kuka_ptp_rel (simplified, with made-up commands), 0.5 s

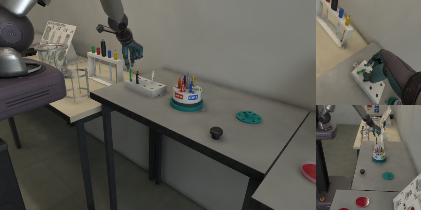R joints 19 37 24 112 18 -5 -39, 565 50 108, 3 1 -100, 96 27 3, 10, tips 15 29 124, 15 65 125, 6 44 74, -10 40 66, -21 39 60. Torso joints 753. Base. Camera -222 -680 422, 73 53 -43, 59 -80 2

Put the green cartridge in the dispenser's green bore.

PTP_REL {A1 0.44, A2 3.00, A3 0.54, A4 -0.25, A5 -1.12, A6 -2.49, A7 -0.21}
GRIP(11.0)
